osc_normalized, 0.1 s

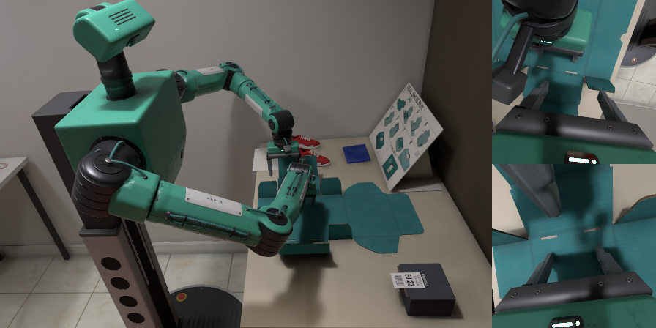R 489 252 18, -1 42 -91, 100 2 0, 80. L 436 302 120, 0 -6 -100, -100 -3 0, 93. Base. Camera 497 -858 940, -15 82 -55, 99 9 -12

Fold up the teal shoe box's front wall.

[0.000, 0.000, 0.000, 0.000, 0.000, 0.000, -0.45, -0.115, -0.001, -0.024, -0.004, 0.003, 0.001, -0.82, 0.000, 0.000, 0.000]
